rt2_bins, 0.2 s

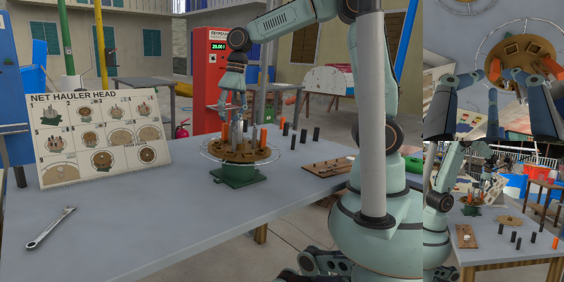R 370 211 193, 0 19 -98, -97 24 4, 37, tips 0 -26 146, 24 13 146, -24 13 146. Base. Camera -240 896 403, 67 -67 -31, -70 -71 2

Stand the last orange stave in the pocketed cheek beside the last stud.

0 133 106 133 126 129 120 185 128 127 128 128 128 128 128 128 128 128 128 128
